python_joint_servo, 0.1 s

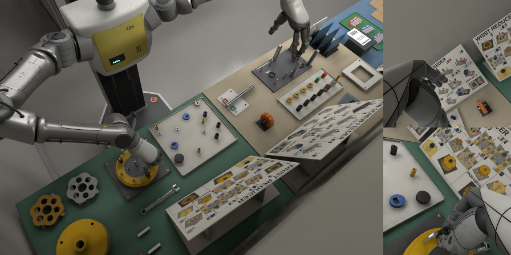R joints 104 67 -109 117 -114 40 -117, 562 -157 62, -1 0 -100, 92 39 -1, 5, tips 16 35 134, 17 63 135, 7 48 68, -11 46 60. L joints 80 83 -34 110 88 -98 45, 591 381 405, 0 0 -100, -100 0 0, 104, tips 9 10 133, 25 -112 135, 7 -113 135, -11 -113 131. Torso joints 645. Base. Camera 915 -279 1025, -35 31 -88, 60 80 4
right.servo_j([1.820, 1.166, -1.894, 2.038, -1.985, 0.695, -2.039])
right.gripper.move(0.005)
right.move_thumb(0.016, 0.035, 0.134)
right.move_index(0.017, 0.063, 0.135)
right.move_middle(0.007, 0.048, 0.068)
right.move_ring(-0.011, 0.046, 0.060)
left.servo_j([1.395, 1.452, -0.590, 1.913, 1.532, -1.705, 0.794])
left.gripper.move(0.104)
left.move_thumb(0.009, 0.010, 0.133)
left.move_index(0.025, -0.112, 0.135)
left.move_middle(0.007, -0.113, 0.135)
left.move_ring(-0.011, -0.113, 0.131)
torso.move(0.645)
base.move(0.000, 0.000, 0.000)

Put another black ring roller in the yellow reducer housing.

right.servo_j([1.810, 1.161, -1.892, 2.038, -2.001, 0.695, -2.027])
right.gripper.move(0.000)
right.move_thumb(0.017, 0.050, 0.130)
right.move_index(0.019, 0.050, 0.131)
